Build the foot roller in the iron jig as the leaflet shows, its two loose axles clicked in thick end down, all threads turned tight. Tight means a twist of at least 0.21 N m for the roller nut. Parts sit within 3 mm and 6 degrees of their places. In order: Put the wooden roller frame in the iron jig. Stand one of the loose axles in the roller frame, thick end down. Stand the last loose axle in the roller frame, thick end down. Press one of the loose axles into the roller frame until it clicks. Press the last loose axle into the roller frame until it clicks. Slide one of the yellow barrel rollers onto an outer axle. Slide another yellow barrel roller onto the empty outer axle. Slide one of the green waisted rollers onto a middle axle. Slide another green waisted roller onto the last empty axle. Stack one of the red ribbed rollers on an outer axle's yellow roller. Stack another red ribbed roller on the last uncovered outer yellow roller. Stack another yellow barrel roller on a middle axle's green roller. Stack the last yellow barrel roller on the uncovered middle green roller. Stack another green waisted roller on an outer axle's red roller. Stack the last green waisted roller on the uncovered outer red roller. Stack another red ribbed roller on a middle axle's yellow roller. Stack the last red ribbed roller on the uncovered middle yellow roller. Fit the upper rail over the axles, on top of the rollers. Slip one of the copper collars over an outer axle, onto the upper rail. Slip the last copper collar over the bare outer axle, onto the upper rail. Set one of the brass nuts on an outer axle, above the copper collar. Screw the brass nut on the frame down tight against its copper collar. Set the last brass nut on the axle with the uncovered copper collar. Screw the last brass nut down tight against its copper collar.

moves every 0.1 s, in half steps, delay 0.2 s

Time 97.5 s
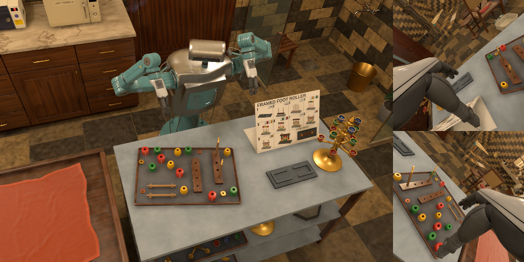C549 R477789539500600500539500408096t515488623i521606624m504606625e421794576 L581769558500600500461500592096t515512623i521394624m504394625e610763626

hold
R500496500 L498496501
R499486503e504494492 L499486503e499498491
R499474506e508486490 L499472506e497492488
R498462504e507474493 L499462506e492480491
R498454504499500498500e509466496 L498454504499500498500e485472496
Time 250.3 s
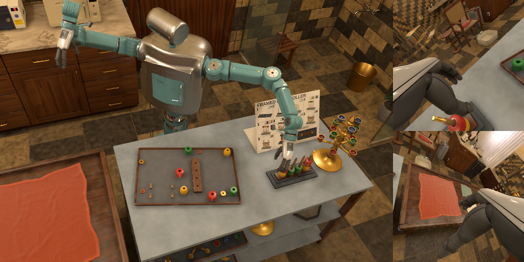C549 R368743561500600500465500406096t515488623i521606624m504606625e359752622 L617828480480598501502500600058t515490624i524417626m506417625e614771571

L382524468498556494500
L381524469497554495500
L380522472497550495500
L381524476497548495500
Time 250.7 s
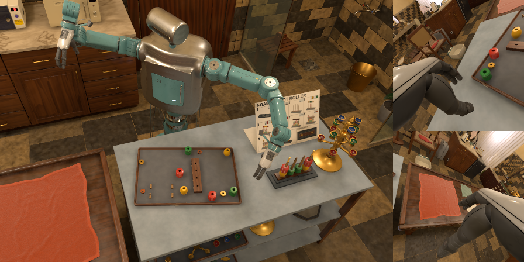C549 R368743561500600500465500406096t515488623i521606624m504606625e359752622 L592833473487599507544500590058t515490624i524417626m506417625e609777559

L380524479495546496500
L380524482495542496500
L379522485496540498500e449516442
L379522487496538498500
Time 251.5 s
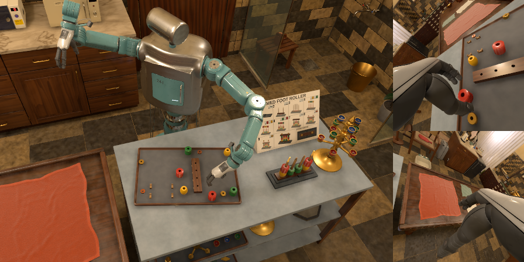C549 R368743561500600500465500406096t515488623i521606624m504606625e359752622 L540843465497600505589500545058t515490624i524417626m506417625e587787535

L382524490494534499500
L391524491494532499500
L425532495496522498500
L464534497497510499500e459510489
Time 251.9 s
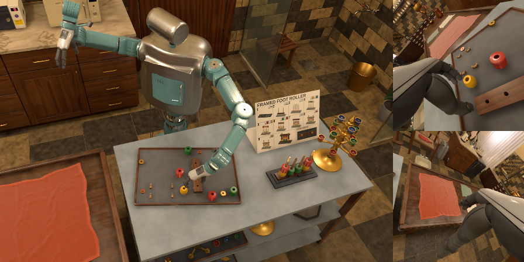C549 R368743561500600500465500406096t515488623i521606624m504606625e359752623 L515849463500600502598500521058t515490624i524417626m506417625e568792526

L490524499
hold
L500502500
hold
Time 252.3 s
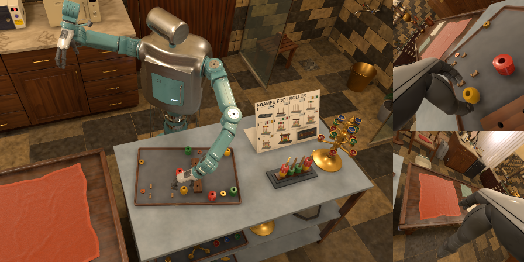C549 R368743561500600500465500406096t515488623i521606624m504606625e359752623 L507854462500600500599500514058t515490624i524417626m506417625e563794524

L500502500t500496500i500502500m500503500
L503516501t500493500i500505500m500505500
L501532502
L501540502t500495500i500505500m500505500
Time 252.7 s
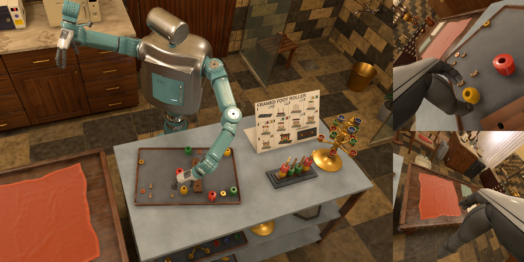C549 R368743561500600500465500406096t515488623i521606624m504606625e359752623 L507855462500600500599500514056t515489624i524418626m506418625e562794524

L501536502t500496500i500505500m500505500
L501522502t500496500i500506500m500505500
Li500506500m500505500
Lt500496500i500506500m500505500
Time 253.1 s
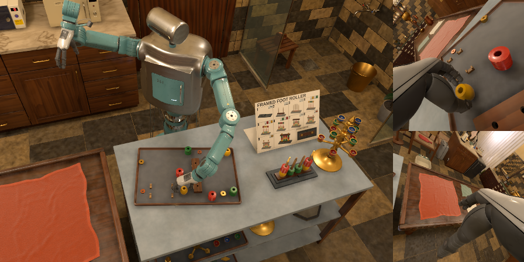C549 R368743561500600500465500406096t515488623i521606624m504606625e359752623 L508863462500600500599500514042t515482624i524425626m506425625e560798525

Lt500496500i500506500m500505500
Lt500496500i500506500m500505500
L500500500t500501500i500501500m500505500
Lt500496499i500503499m500501499
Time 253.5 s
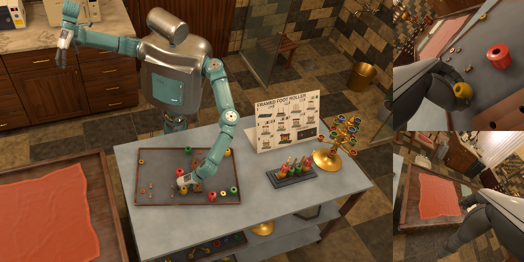C549 R368743561500600500465500406096t515488623i521606624m504606625e359752623 L508863462500600500599500514034t515479625i524431626m506430626e561798525

Lt501487497i499506498m500504498
Lt502480495i499509497m500506497
Lt502485497i499507498m500505498
L500496500t502485497i499508498m500506498
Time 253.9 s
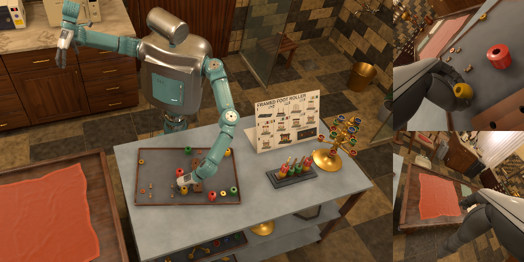C549 R368743561500600500465500406096t515488623i521606624m504606625e359752623 L508863462500600500599500514032t515479624i524432625m506431625e561798525

L500480500
L508462502500498500500i499509498
L536442507500488500500t502484497
L568432515500476500500m500507498
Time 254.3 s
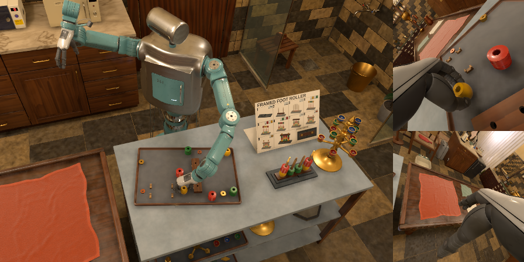C549 R368743560500600500465500406096t515488623i521606624m504606625e359752623 L508860462500600500599500514031t515478624i524432625m506431625e563796525

L591430521500466500500t502483496i498510498e612454541
L599434523501462502500t502481495i498511497m500508497e607454551
L602438523501462502500t502480495e597456558
L602440523501464502500
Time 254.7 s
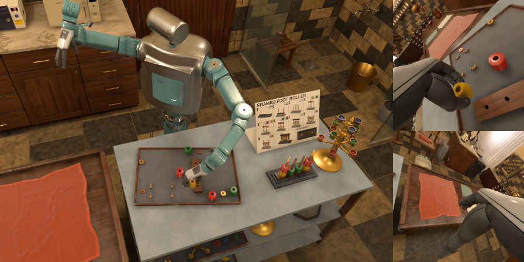C549 R368743561500600500465500406096t515488623i521606624m504606625e359752623 L526844466500600500593500536031t515478624i524432626m506431625e585787533

L604440522500464500500
L605438524502462499500
L605440524502460499500
L605446524500460500500
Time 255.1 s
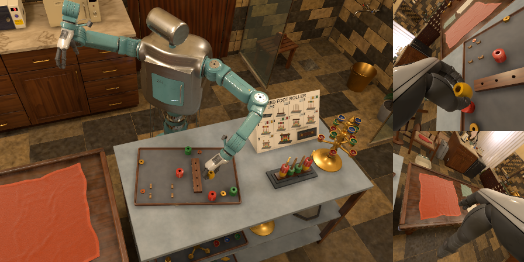C549 R368743561500600500465500406096t515488623i521606624m504606625e359753622 L545833471500600499582500558031t515477624i524432625m506432625e601780547

L609450523500460500500
L612454524500460500500
L613462525503460501500
L613466525502458499500
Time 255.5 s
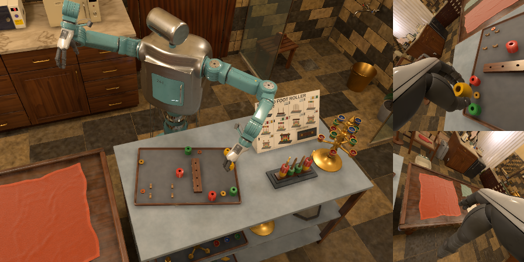C549 R368743561500600500465500406096t515488623i521606624m504606625e359753622 L572820476500600499557501582031t515477624i524432625m506432625e611774562

L616474526500458500500
L616478526500458500500
L619484526500456500500
L620490525502456499500e509494542
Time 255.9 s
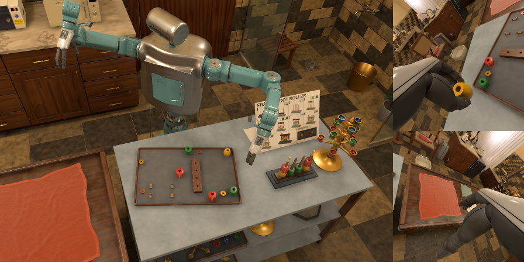C549 R368743561500600500465500406096t515488623i521606624m504606625e359753622 L593814481499600500533500594031t515477624i524432625m506432625e616771575

L620496525502456499500e507498532
L618498525499456498500
L619500526499456498500
L619502526500456500500
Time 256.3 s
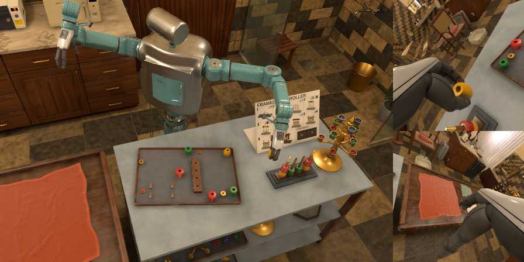C549 R368743561500600500465500406096t515488623i521606624m504606625e359752623 L622812488499600500497500600031t515477624i524432625m506432625e617770583

L615508524500458500500
L605518524501462497500
L568530515501474497500
L529536507
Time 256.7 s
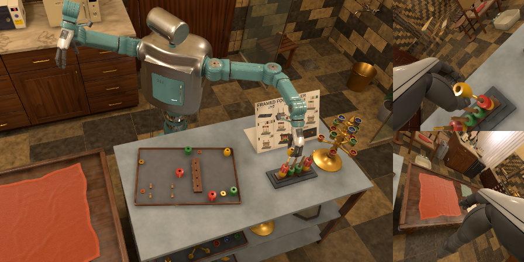C549 R368743561500600500465500406096t515488623i521606624m504606625e359752623 L644814492499600500469500595031t515477624i524432625m506432625e617769585

L507526500500496500500
hold
hold
hold
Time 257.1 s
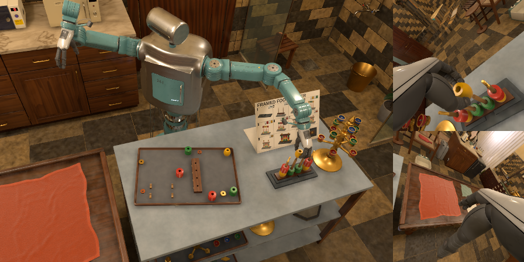C549 R368743561500600500465500406096t515488623i521606624m504606625e359752623 L651819494499600500461500592031t515477624i524432625m506432625e617769584

L498512501
L499524503498500501500
L500530500
L500536500
